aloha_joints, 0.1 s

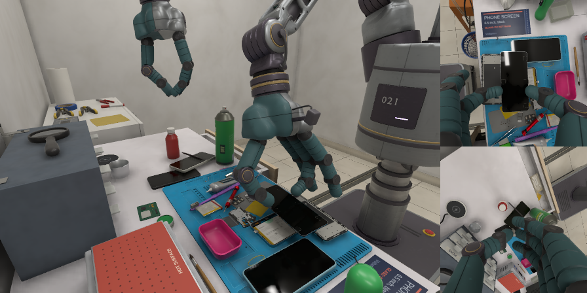R joints 17 61 18 48 -33 79 -149, 858 -357 1021, -10 6 -99, -87 47 12, 3, tips 0 -16 232, 37 8 232, 0 16 235, -37 8 232. L joints -48 94 -65 76 44 49 170, 775 67 817, 6 34 -94, 99 -10 3, 54, tips 0 43 216, 37 -124 232, 0 -39 215, -37 -124 232. Torso joints 175. Camera 1126 373 1135, -48 -79 -39, -85 52 -2
[-0.836, 1.643, -1.128, 1.333, 0.762, 0.847, 2.973, 0.27, 0.000, 0.043, 0.216, 0.037, -0.124, 0.232, 0.000, -0.039, 0.215, -0.037, -0.124, 0.232, 0.290, 1.057, 0.306, 0.837, -0.583, 1.374, -2.607, 0.02, 0.000, -0.016, 0.232, 0.037, 0.008, 0.232, 0.000, 0.016, 0.235, -0.037, 0.008, 0.232, 0.175]

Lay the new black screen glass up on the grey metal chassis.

[-0.890, 1.644, -1.122, 1.445, 0.820, 0.795, 2.921, 0.19, 0.000, 0.022, 0.205, 0.037, -0.124, 0.232, 0.000, -0.012, 0.203, -0.037, -0.124, 0.232, 0.290, 1.056, 0.306, 0.839, -0.583, 1.373, -2.607, 0.00, 0.000, -0.011, 0.229, 0.037, 0.008, 0.232, 0.000, 0.005, 0.231, -0.037, 0.008, 0.232, 0.176]
